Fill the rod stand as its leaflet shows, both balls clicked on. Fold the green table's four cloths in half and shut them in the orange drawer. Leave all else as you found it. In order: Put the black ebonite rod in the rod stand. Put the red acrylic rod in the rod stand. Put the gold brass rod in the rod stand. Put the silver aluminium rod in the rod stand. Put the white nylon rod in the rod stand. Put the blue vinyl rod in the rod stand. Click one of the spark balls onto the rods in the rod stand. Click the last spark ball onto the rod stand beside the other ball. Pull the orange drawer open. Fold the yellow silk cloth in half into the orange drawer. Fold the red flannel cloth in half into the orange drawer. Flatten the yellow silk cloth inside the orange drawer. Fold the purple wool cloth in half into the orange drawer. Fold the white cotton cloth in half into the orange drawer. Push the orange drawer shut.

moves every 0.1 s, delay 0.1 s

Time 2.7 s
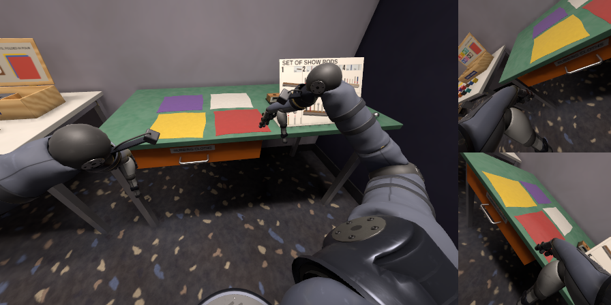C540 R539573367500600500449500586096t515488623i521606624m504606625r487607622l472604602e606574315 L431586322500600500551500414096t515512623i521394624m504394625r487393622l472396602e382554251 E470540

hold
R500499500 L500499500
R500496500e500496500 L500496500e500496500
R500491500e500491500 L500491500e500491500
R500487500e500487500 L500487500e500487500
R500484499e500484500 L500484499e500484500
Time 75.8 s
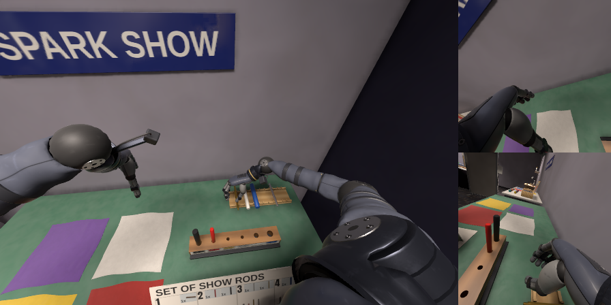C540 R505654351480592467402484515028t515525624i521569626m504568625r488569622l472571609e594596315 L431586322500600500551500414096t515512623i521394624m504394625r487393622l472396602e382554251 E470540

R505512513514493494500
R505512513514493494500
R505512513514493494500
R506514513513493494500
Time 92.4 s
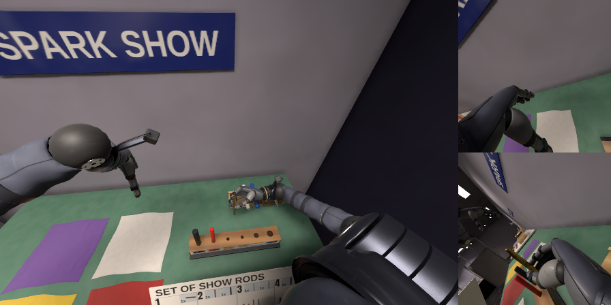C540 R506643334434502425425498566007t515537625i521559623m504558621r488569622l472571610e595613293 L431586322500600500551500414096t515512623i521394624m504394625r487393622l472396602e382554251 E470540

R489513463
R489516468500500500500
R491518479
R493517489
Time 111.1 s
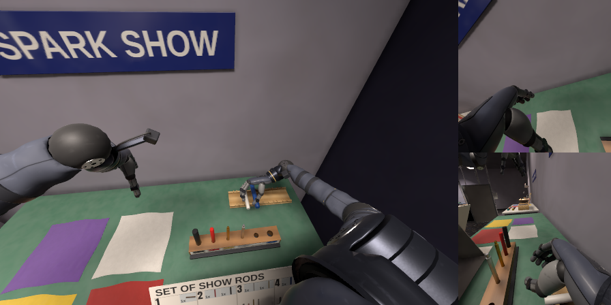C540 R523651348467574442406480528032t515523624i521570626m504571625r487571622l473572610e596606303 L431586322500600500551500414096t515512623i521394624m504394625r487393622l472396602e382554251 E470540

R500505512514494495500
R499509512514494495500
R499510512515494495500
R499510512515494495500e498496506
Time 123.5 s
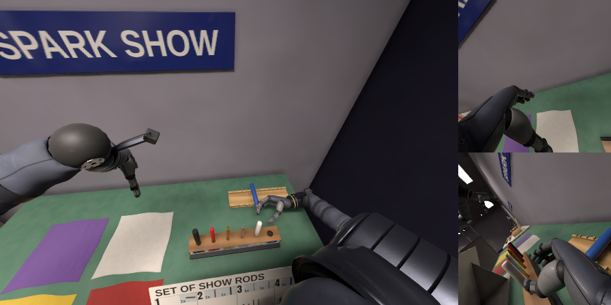C540 R538657333436523427423488563039t515520625i521574626m504574625r487574622l472576609e599614286 L431586322500600500551500414096t515512623i521394624m504394625r487393622l472396602e382554251 E470540

R499492515515494494500
R498493515515494495500
R498492515514493495500
R498492515514493494500
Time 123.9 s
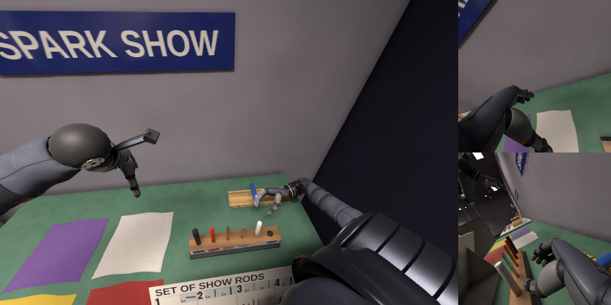C540 R538654339446544428417481552039t515520625i521574626m504574625r487574622l472576609e599610292 L431586322500600500551500414096t515512623i521394624m504394625r487393622l472396602e382554251 E470540

R498492514515494494500
R498492513515494494500
R498492514515494494500
R498493514515494495500
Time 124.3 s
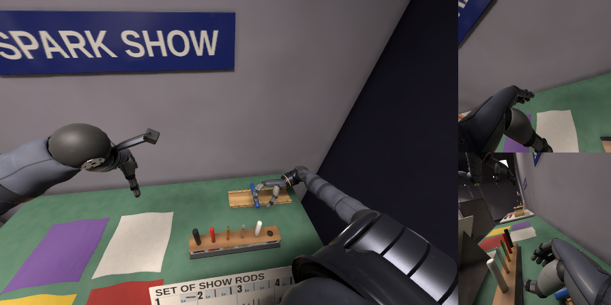C540 R538652346457563435410479539039t515520625i521574626m504574625r487574622l472576609e600607297 L431586322500600500551500414096t515512623i521394624m504394625r487393622l472396602e382554251 E470540

R498494514515494495500
R498497513515493494500
R498501513515493494500
R499505513515494494500e498494509
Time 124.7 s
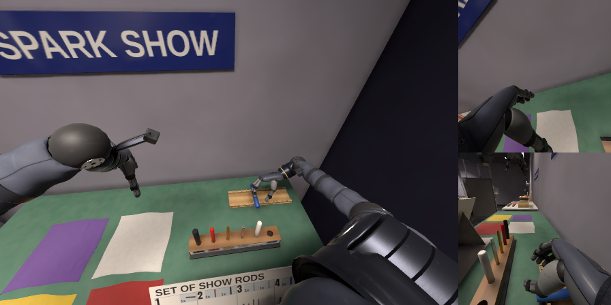C540 R537651352469579447405480525039t515520625i521574626m504574625r487574622l472576609e600604301 L431586322500600500551500414096t515512623i521394624m504394625r487393622l472396602e382554251 E470540

R498508513515494494500e498495508
R498509512515494494500
R498509512514494495500
R498508513515493495500
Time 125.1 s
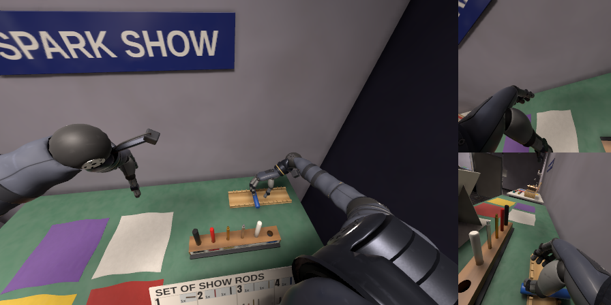C540 R537655358480591464402484512039t515520625i521574626m504574625r487574622l472576609e599602304 L431586322500600500551500414096t515512623i521394624m504394625r487393622l472396602e382554251 E470540

R498509512515493494500
R498510512515494494500
R499510512515494494500
R499511512515494494500
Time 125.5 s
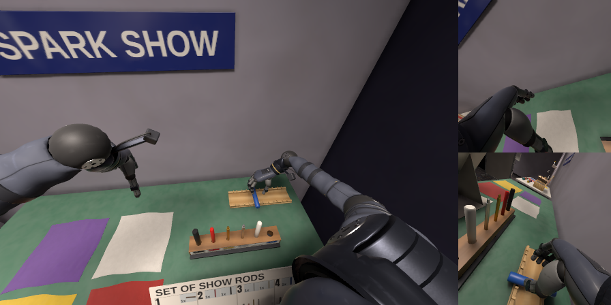C540 R537659365491598483400491500039t515520625i521574626m504574625r487574622l472576609e597602306 L431586322500600500551500414096t515512623i521394624m504394625r487393622l472396602e382554251 E470540

R498516512514494495500
R498522511513494495500
R499529508509496497500
R500532504
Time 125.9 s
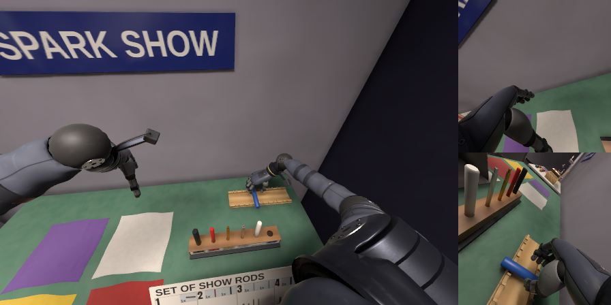C540 R536667370499600503401499490039t515520625i521574626m504574625r487574622l472576609e595604306 L431586322500600500551500414096t515512623i521394624m504394625r487393622l472396602e382554251 E470540

R500529501501500500500
R500522501501500499500
R500511501
R500503500
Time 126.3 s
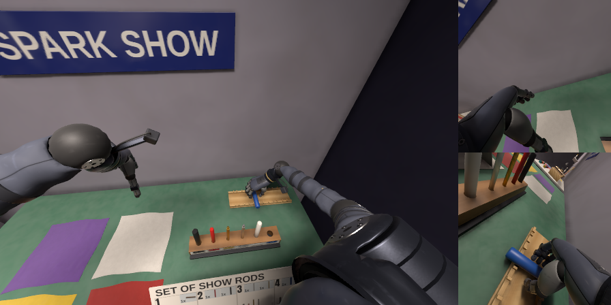C540 R536678371500600505401500489039t515520625i521574626m504574625r487574622l472576609e590608306 L431586322500600500551500414096t515512623i521394624m504394625r487393622l472396602e382554251 E470540

hold
hold
Rt500508501i501497501m500496501
Rt500511500i501492499m500493498
Rt501512499m500493498
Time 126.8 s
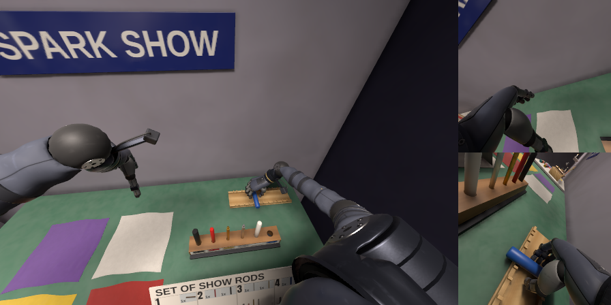C540 R536679371500600505401500489034t515524625i522572626m504572626r487574622l472576609e590609306 L431586322500600500551500414096t515512623i521394624m504394625r487393622l472396602e382554251 E470540

Rt502513498i500492499m500493498
Rt502513498i500493498m500493498
Rt501514497i500493498m500493497
Rt500514497i500493498
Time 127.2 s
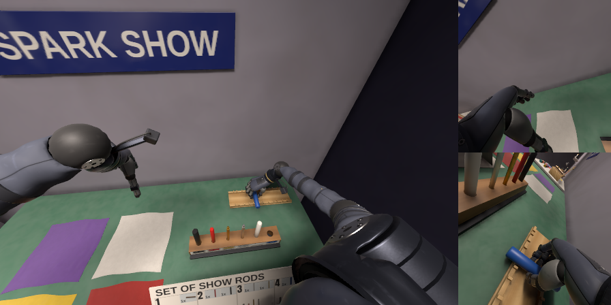C540 R536679371500600505401500489020t516531625i522566625m503566624r487574622l472576609e590608306 L431586322500600500551500414096t515512623i521394624m504394625r487393622l472396602e382554251 E470540

Rt499515497
Rt498515496
hold
hold
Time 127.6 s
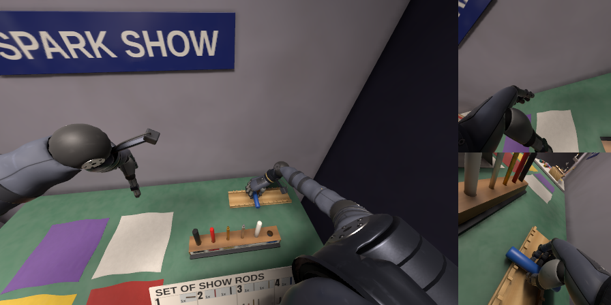C540 R536679371500600505401500489019t516532626i522566625m503566623r487574622l472576609e590609306 L431586322500600500551500414096t515512623i521394624m504394625r487393622l472396602e382554251 E470540

R500489500
R500476500
R500464498
R500458494499500501500
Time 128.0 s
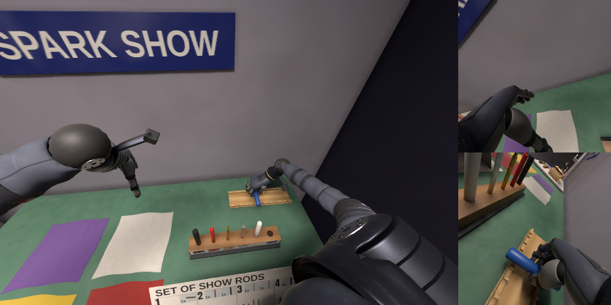C540 R536672371500600505401500489020t515532626i522566625m503567623r487574622l472576609e592607306 L431586322500600500551500414096t515512623i521394624m504394625r487393622l472396602e382554251 E470540

R502460490495502502500
R505467489491504504500
R506479490487506505500
R506489493486507506500
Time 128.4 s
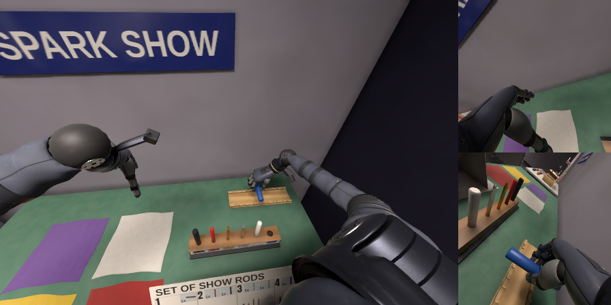C540 R538656367496600496400496493019t515532626i522566625m503567623r487574622l472576609e599600305 L431586322500600500551500414096t515512623i521394624m504394625r487393622l472396602e382554251 E470540

R506495493485507506500
R506495493485507506500
R506494493485507506500
R507495493485507506500
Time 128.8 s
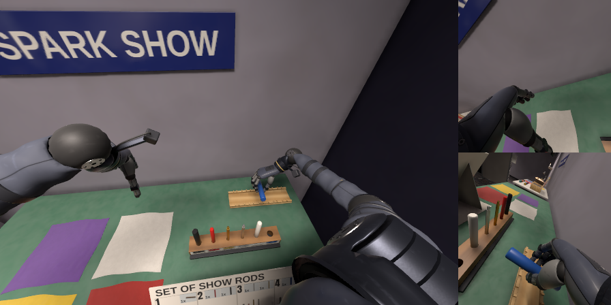C540 R540654363486596476401487506019t515532626i522566625m503567623r487574622l472576609e599600305 L431586322500600500551500414096t515512623i521394624m504394625r487393622l472396602e382554251 E470540

R507496493486507506500e501499500
R507495493486507506500
R507495493485506506500
R506495492485507506500
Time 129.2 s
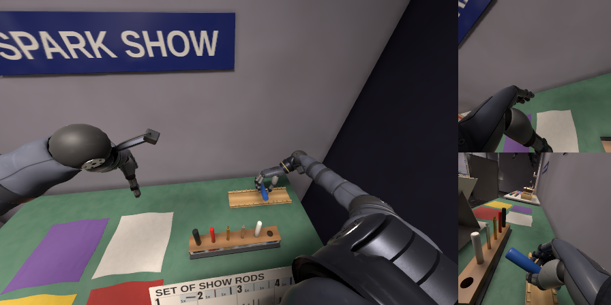C540 R542651360474587458404481520019t515532626i522566625m503567623r487574622l472576609e600600305 L431586322500600500551500414096t515512623i521394624m504394625r487393622l472396602e382554251 E470540

R506495492486507506500
R507496492486507505500
R507496492485506505500
R507496492485507506500
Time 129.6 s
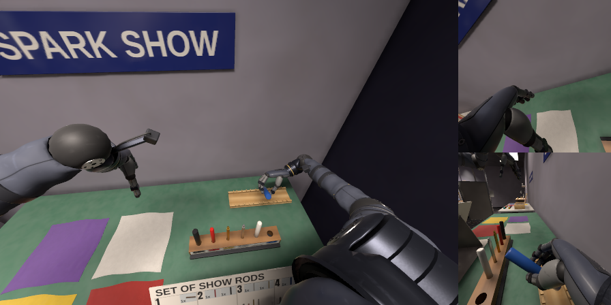C540 R545649356462574444408479534019t515532626i522566625m503567623r487574622l472576609e600602303 L431586322500600500551500414096t515512623i521394624m504394625r487393622l472396602e382554251 E470540

R507496492486507506500
R507496492486507506500
R506496492485506506500
R506496491485506506500
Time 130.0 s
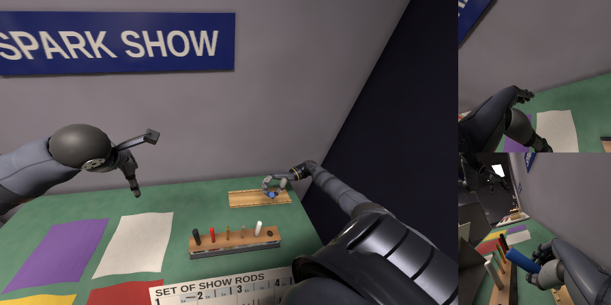C540 R547647352450556434415479548019t515532626i522566625m503567623r487574622l472576609e600603301 L431586322500600500551500414096t515512623i521394624m504394625r487393622l472396602e382554251 E470540

R506496491486507506500
R507496491486507506500
R507497491485507506500
R506496491485507506500
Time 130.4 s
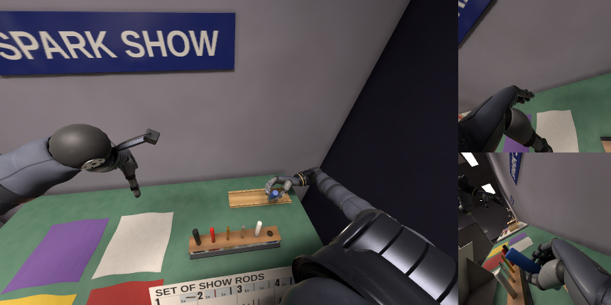C540 R550644348439536430422484560019t515532626i522566625m503567623r487574622l472576609e601605297 L431586322500600500551500414096t515512623i521394624m504394625r487393622l472396602e382554251 E470540

R506496491485507506500
R506496490486506506500
R504498484486506506500
R501500477487506505500
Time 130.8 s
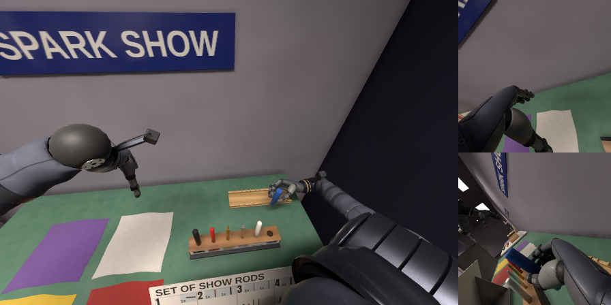C540 R552642344429515431429491570019t515532626i522566625m503567623r487574622l472576609e603607291 L431586322500600500551500414096t515512623i521394624m504394625r487393622l472396602e382554251 E470540

R497504467491504504500e508507464
R493508460496502502500
R490514461
R490517467
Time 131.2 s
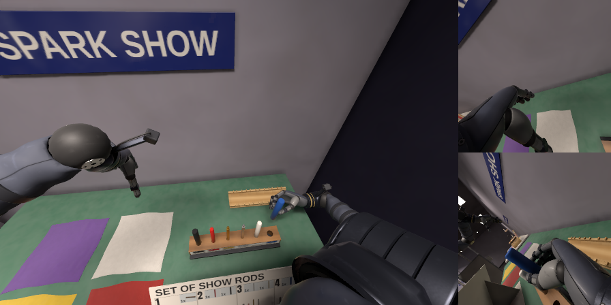C540 R550644330425505434433496574019t514532626i522566625m503567623r487574622l472576609e607609277 L431586322500600500551500414096t515512623i521394624m504394625r487393622l472396602e382554251 E470540

R491518478
R493517489
R496511496
R498504499
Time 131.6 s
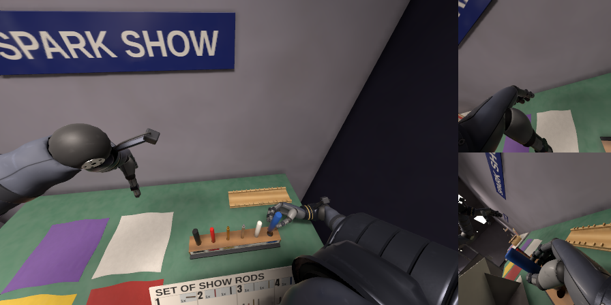C540 R547651322425505434433496575019t514532626i522566625m503567623r487574622l472576609e606612270 L431586322500600500551500414096t515512623i521394624m504394625r487393622l472396602e382554251 E470540

hold
hold
R500504499497500497500
R500507498495500496500
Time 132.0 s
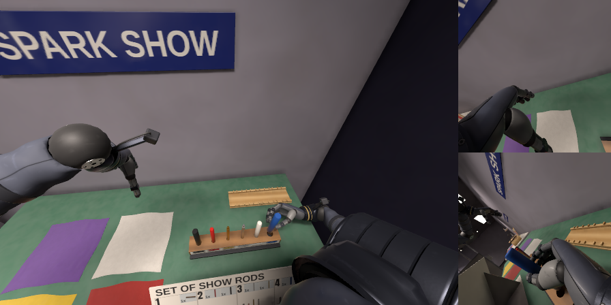C540 R546652322425505433433497574019t514532626i522566625m503567623r487574622l472576609e605612270 L431586322500600500551500414096t515512623i521394624m504394625r487393622l472396602e382554251 E470540

R500507498496500497500
R500505499
R500504500
R500504500
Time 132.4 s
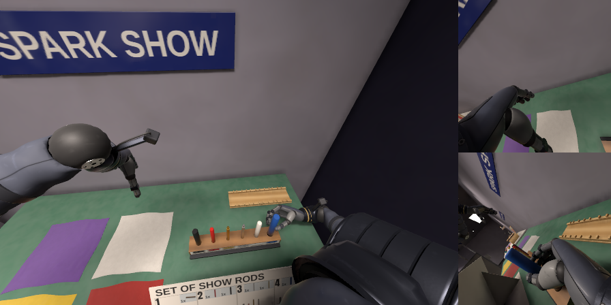C540 R546655321426504433433503574019t514532626i522566625m503567623r487574622l472576609e605612270 L431586322500600500551500414096t515512623i521394624m504394625r487393622l472396602e382554251 E470540

R500505500
R500506499
R500508500
R500509500
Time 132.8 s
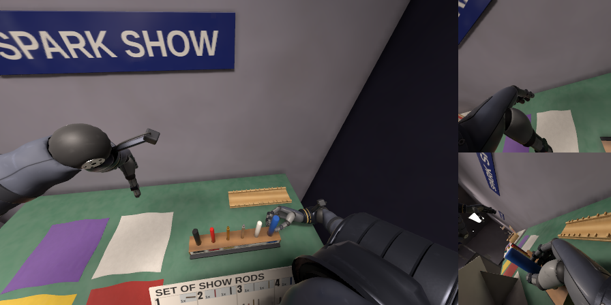C540 R546657321426504433433503574019t514532626i522566625m503567623r487574622l472576609e604613271 L431586322500600500551500414096t515512623i521394624m504394625r487393622l472396602e382554251 E470540

R499506500
hold
hold
hold
R501503499
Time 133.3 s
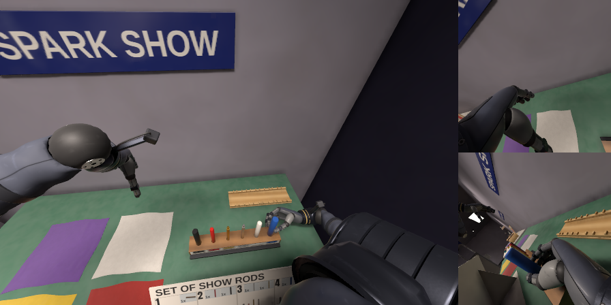C540 R546659321426504433433503574019t514532626i522566625m503567623r487574622l472576609e602614271 L431586322500600500551500414096t515512623i521394624m504394625r487393622l472396602e382554251 E470540

R501506499
R500508500
R499508500
hold
